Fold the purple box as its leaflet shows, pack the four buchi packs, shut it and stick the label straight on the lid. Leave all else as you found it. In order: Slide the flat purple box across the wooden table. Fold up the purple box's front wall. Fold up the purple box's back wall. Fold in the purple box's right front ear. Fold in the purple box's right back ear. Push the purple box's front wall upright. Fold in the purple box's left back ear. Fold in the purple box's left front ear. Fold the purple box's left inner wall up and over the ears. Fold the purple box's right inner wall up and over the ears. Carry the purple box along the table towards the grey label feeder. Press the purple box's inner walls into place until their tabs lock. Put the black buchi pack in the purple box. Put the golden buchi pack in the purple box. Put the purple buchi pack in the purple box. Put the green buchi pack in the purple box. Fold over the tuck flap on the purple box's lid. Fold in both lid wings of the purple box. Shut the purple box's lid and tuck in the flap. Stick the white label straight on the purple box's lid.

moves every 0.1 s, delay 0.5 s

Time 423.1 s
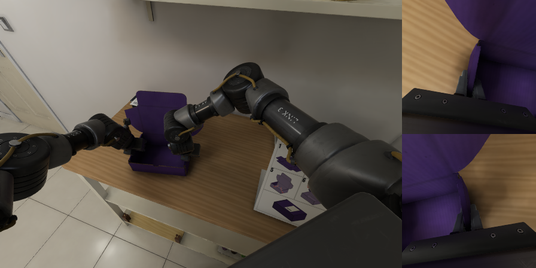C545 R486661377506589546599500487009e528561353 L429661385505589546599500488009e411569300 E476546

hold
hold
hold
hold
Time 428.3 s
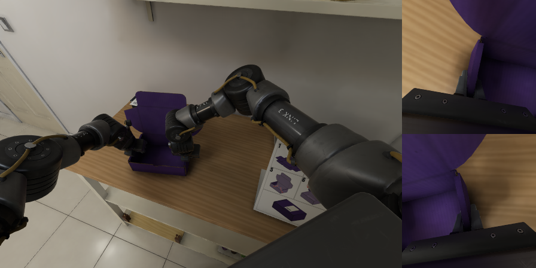C545 R485663377505591542599501487010e529562353 L428663384505590542599501488010e415571301 E476546

hold
hold
hold
hold
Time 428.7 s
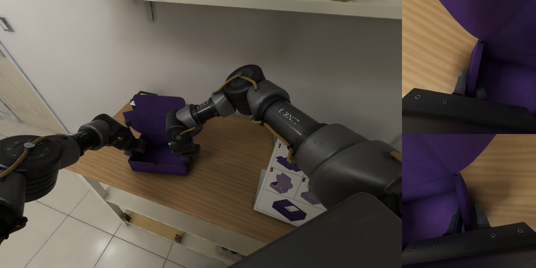C545 R485663377504591542599501488028e530562353 L429663384505590542599500488027e414571301 E476546

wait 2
R501508504 L500509503
R501504504 L500504503
R501499504 L500499503
R501494503504500499500 L500494503
R501493503 L500492502503500500500
L500495501
R500498499
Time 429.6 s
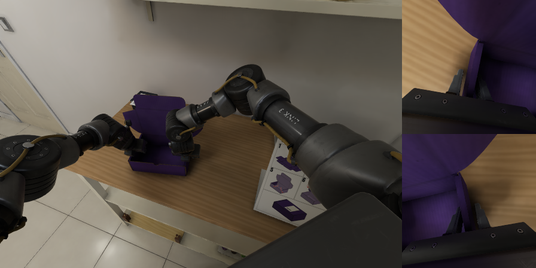C545 R485663376504591542599501488028e530562353 L429662384505590543599500488028e414571301 E476546

hold
hold
hold
R500501500
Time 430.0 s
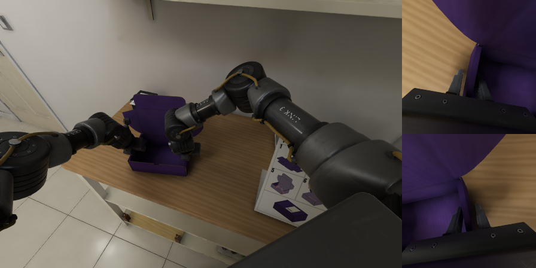C546 R486660376505589544599500488028e530560352 L429660384505589545599501487028e411568299 E476546

L500501500
hold
hold
hold
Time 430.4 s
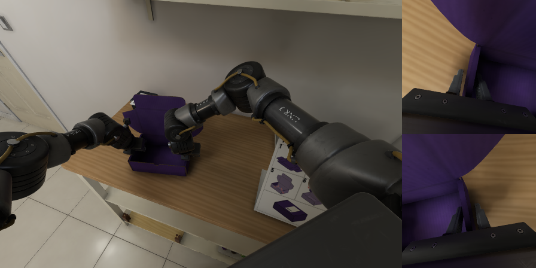C546 R486660376505589545599500488028e530560352 L429660384505589545599500487028e411568299 E476546

R499480490 L498480489
R498460480e498471501 L497460478
R496449475e493456499 L495449472500498498500e456462488
R500454475499502500500e493455497 L495454469499495495500e459469484
R517476488497508503500e512472502 L493460469498490491500
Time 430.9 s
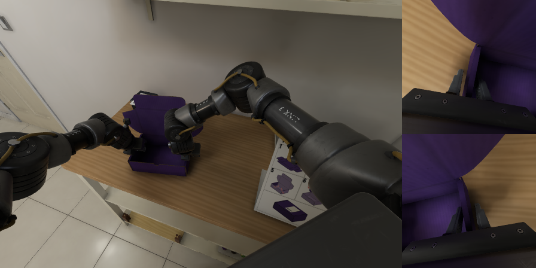C546 R486660376505589545599500488028e530560352 L429660384505589545599500487028e411568299 E476546

R536499501495515506500 L493466469497485487500
R549514510493519508500 L493469469496483485500
R552518512492520509500 L494470468495483484500
R552518511492520509500e565518507 L494471467494483484500
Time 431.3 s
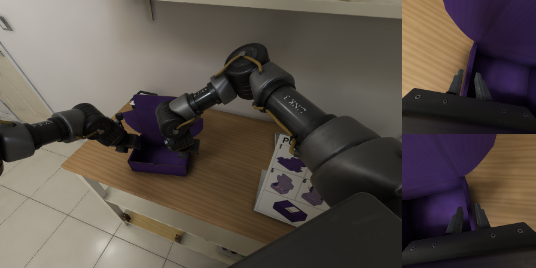C546 R485645369505589545599501488028e529549353 L428645375506589545599499490028e398557296 E476546

R551516510492521508500 L493472467494483483500
R551515511492522508500 L493473469494484483500
R551514513493521508500 L494475472493485483500
R551513514493521508500 L495476475492485483500
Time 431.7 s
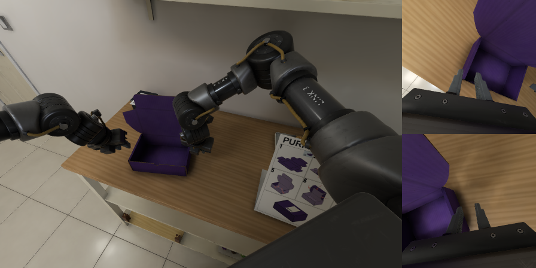C546 R503645369505593535592509463028e547545355 L424629360514589544597478514028e378547284 E476546

R552511514493522508500 L496476476492485483500
R552507514494523508500 L496475477491485483500
R551503515495523508500e544501483 L495475479491485483500e484495476
R551498515496523507500 L495476482491485483500e486495477
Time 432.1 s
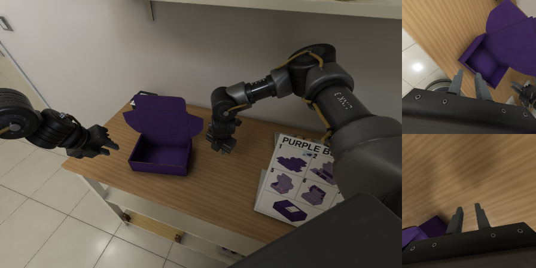C546 R525652374503597523575513435028e574552355 L422617347525588541583458538028e366545273 E476546

R551494515497524507500 L496477485491486483500
R551490512499524507500 L496477488490486483500
R551488508501524506500 L496476490490486483500
R552488502501525506500 L496476493490486483500
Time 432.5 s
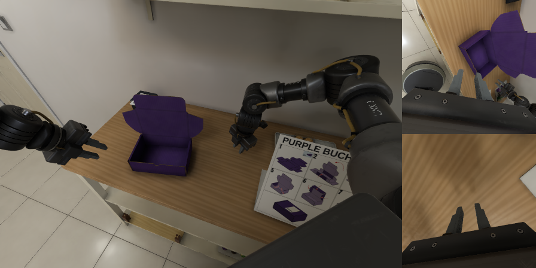C546 R546655380497599514548514413028e595554348 L420607338538585537560447560028e358543262 E476546

R552489496500525506500 L496476496490487483500
R553491491499524505500 L496476499490487484500
R554494489499524505500e533497467 L496476502489486484500
R553496488498525505500 L496476505489486484500
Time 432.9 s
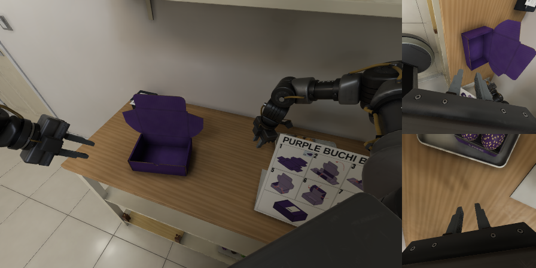C546 R568651385492599514513515402028e612553338 L418597332550579535532445577028e353542253 E476546

R552497486497525506500 L496475509489487484500
R551497486496524506500 L496475513489487485500
R551497486496524505500 L496474516489487485500
R552498486496524505500 L496473520488486485500
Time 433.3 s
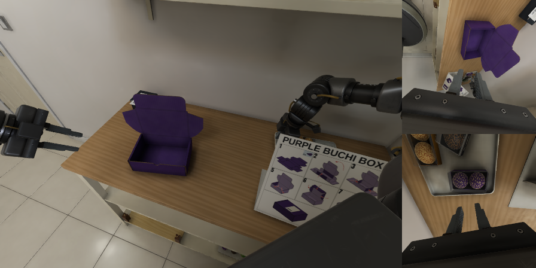C546 R588647383490598516481514403028e624553328 L417588332560572535506452588028e351543250 E476546

R548498486496523505500 L495472523488486485500
R530499491497514503500 L495471526488487485500
R511500497499505501500 L495473526488488486500
L497483518492492492500
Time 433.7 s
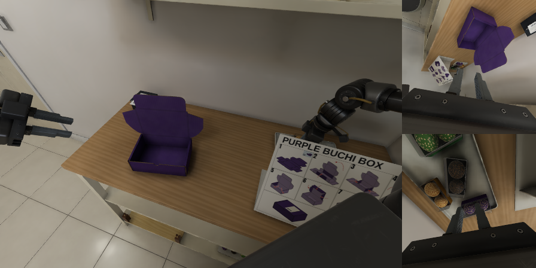C546 R612646377487598516443506418028e637553311 L415576337569562537476472593028e351543250 E476546

L498495507497497497500
hold
hold
hold
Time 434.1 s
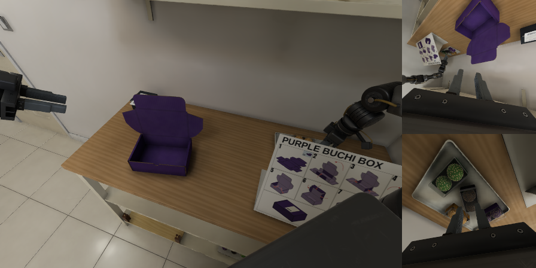C546 R626645373485598515426499433028e640553306 L412564347574554540455496589028e355541257 E476546

hold
R494511504500501500535
R490521506500502500500
R491524505
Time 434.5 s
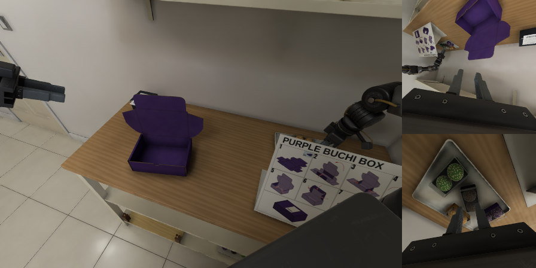C546 R626645373486598515426500433028e640553306 L412562349574553541452500588028e356540258 E476546

R494522504 L500500500
R496521503
R497519502
R499512501
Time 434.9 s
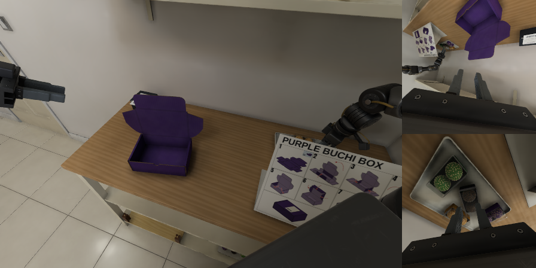C546 R624649374486598515426500433038e639554307 L412562349574553541452500588028e356540258 E476546

hold
R500500500
hold
hold
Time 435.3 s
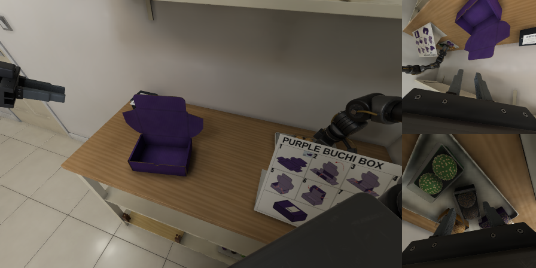C546 R622658375486598515425499434063e636555312 L412562349574553541452500588028e356540258 E476546

hold
R500500500500500500480
hold
hold
hold
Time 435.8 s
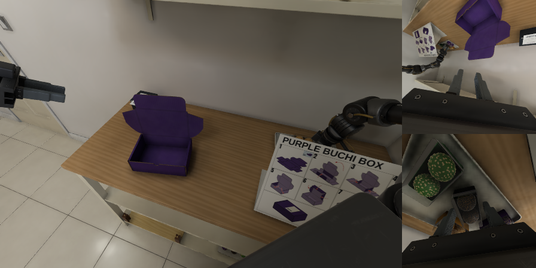C546 R622660376486598515425500434063e635556314 L412562349574553541452500588028e356540258 E476546

hold
hold
R500499500500500500497
hold
hold
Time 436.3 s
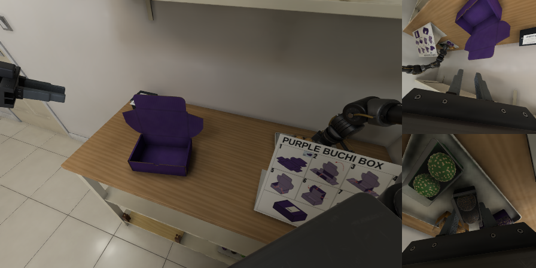C546 R622660376486598515425500434045e635556314 L412562349574553541452500588028e356540258 E476546

R500500500
hold
R500491500
R500474500
R496464500
R489465500500499499500
R475475503500497499500
R459487507500494499500
R448496509501493499500e486496521 Le500500499
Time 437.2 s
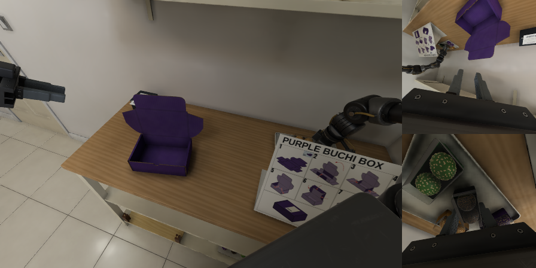C546 R622657376486598515425500434045e635556313 L412562349574553541452500588028e356540258 E476546

R445499509501493499500
R444498509501493500500
R444499508501492500500
R445500509501492500500
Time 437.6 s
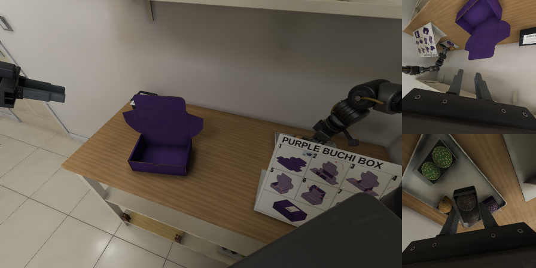C545 R612645377486598515428501431045e636553312 L412562349574553541452500588028e355540259 E476546

R445500509501493500500
R445500508501493499500e469496530
R444499506501493499500
R444498503501494499500
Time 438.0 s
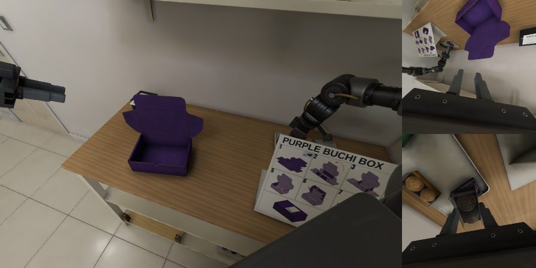C546 R588644381486598516436503423045e628552323 L412562349574553541452500588028e356540258 E476546

R445498499502494500500
R445497495502493500500
R446497490502493500500e467498520
R447495486502494500500e466496519
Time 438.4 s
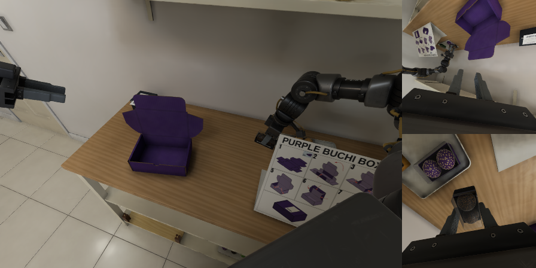C546 R565645385486598515444505417045e615552335 L412563349574553541452500588028e355541258 E476546

R448493482502494499500e465497517
R449492479502494499500e463497516
R448493478502494500500e460497515
R448493480502494500500e456497514
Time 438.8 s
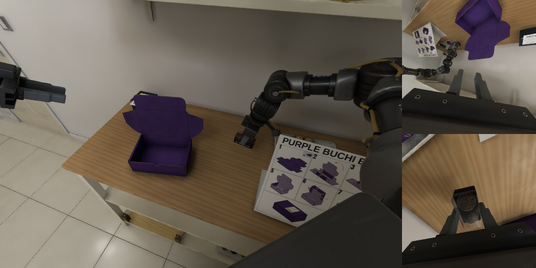C546 R541644383485597516452507412045e601552345 L412563349574553541452500588028e355540258 E476546

R448494484503494499500e452497512
R447495487503494499500e448496510
R445495491502494500500
R445496495502494500500
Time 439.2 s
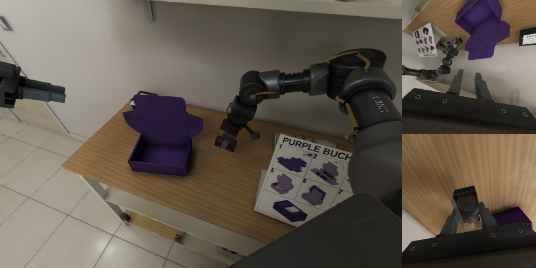C546 R522641376485597518459510409045e590550350 L412563349574553541452500588028e356540258 E476546

R445498499502494499500
R445499503503494499500
R445500506503494499500
R445501508502494500500e445500491
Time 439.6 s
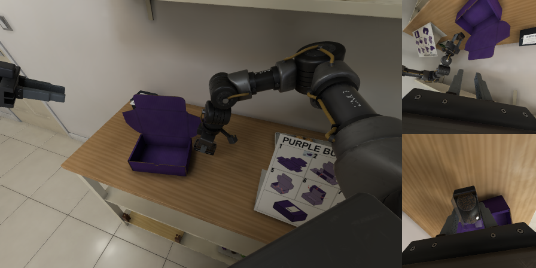C546 R500639370484597520467514407045e570549355 L412562349574553541452500588028e356540258 E476546

R445501510502494500500
R446501513503494500500
R446502514503494499500
R459501511502495499500
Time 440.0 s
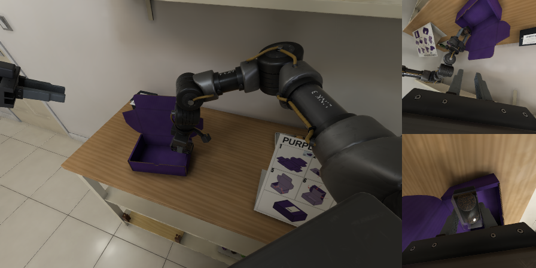C546 R477638370484596522476518405045e547549356 L412562349574553541452500588028e356540258 E476546

R480500505
hold
R502499501501500501500
R502499501
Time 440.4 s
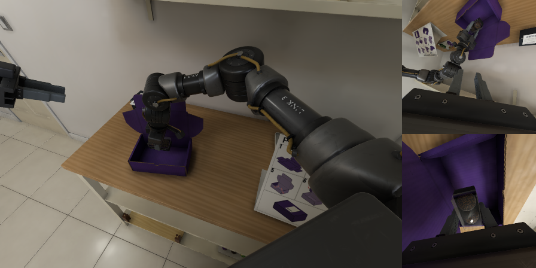C546 R450639376483596523486521403045e518551349 L412562349574553541452500588028e356540258 E476546

hold
R500508502
R501521505
R503529507
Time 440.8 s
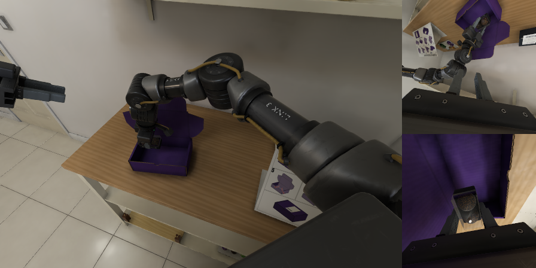C546 R445639377482596524488522403045e513552346 L412562349574553541452500588028e356540258 E476546

R503530508
R502528507
R501526505
R500521504
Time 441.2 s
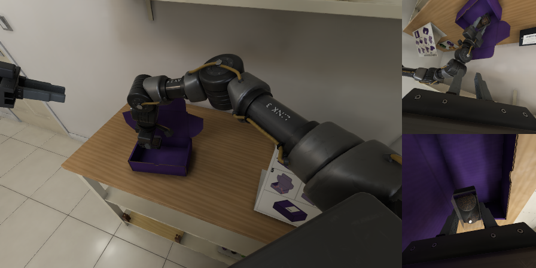C546 R445643378482595524488522403045e513555346 L412562349574553541452500588028e356540258 E476546

R501517503
R501511502
hold
hold
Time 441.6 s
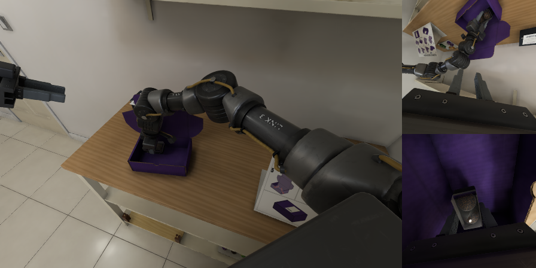C546 R446654381482595524488522403045e511562344 L412562349574553541452500588028e355540258 E476546

hold
R500503501500500500508
hold
hold
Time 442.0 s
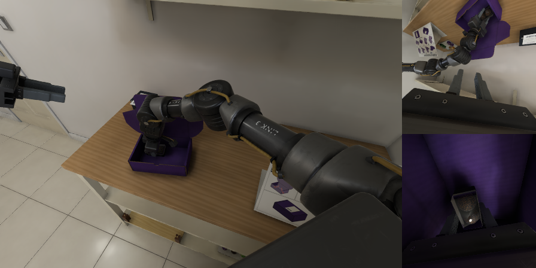C545 R446660382482595524488522403045e509567343 L412562349574553541452500588028e356540259 E476546

hold
R500500500
hold
R501497499
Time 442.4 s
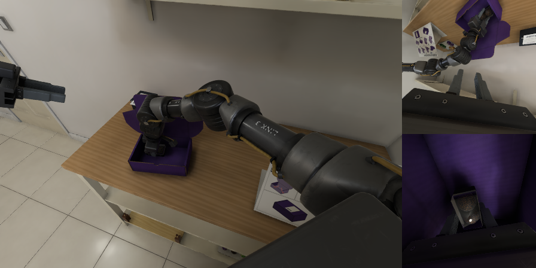C545 R446660382482595524488522403046e509567343 L412562349574553541452500588028e356540259 E476546

R500486496e501485504
R499472494e506475507
R500460491
R506457488
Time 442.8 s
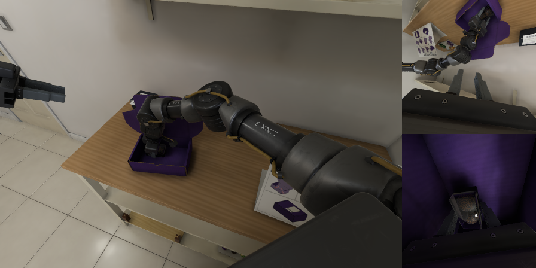C546 R446660382482595524488522403053e510567342 L412562349574553541452500588028e356540258 E476546

R522467486499501500500
R540483484498501500500
R551493484497500500500
R555496485497500499500e552492516
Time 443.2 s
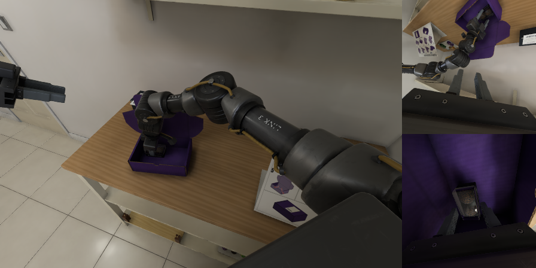C546 R446653380482595524488522403053e511562344 L412563349574553541452500588028e356540258 E476546

R555497486497501499500e552492512 Le500500500
R555497486497501500500e553493509
R555498488496501500500
R556498492496501500500
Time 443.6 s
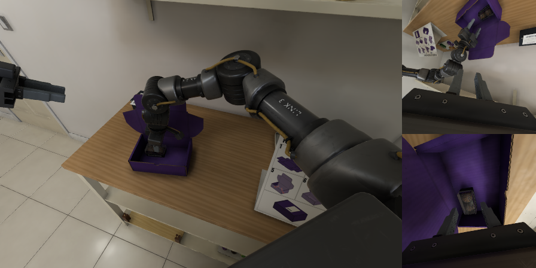C546 R457641374482596523487521403053e523552351 L412562349574553541452500588028e356540258 E476546

R557500496495502500500
R557501500495502500500
R556503507494503500500e552499493
R553505513494503500500
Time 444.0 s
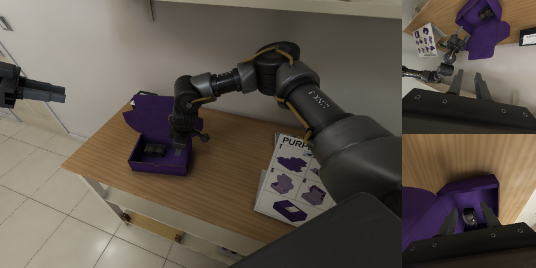C546 R480639368482596520486518403053e546549356 L412562349574553541452500588028e356540258 E476546

R551507519494504500500
R549509523494504501500
R548508527494505501500
R548508528494505501500
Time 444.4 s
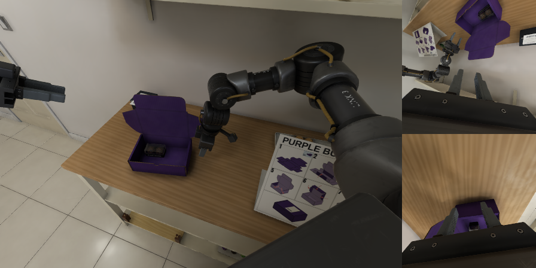C546 R506640367482597513483510402053e575549354 L412563349574553541452500588028e355541258 E476546

R548508526496505501500
R549507523497504500500e520501492
R551505519498504500500e520497490
R553502515498503500500
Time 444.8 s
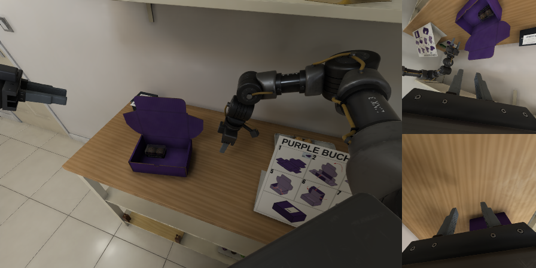C546 R525644375482598507478503402053e588551351 L412564349574553541452500588028e355541258 E476546

R555501512499503500500
R555502509
R555501507501502500500
R555499506501502500500
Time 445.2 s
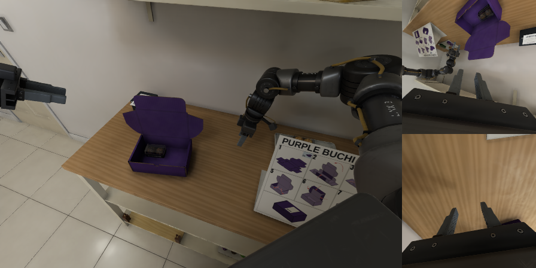C546 R545646386481598502472496404053e598552346 L412563349574553541452500588028e355540258 E476546

R555499505501502500500
R555498505
R556498504501501500500e513496491
R556498504502501499500e511496492
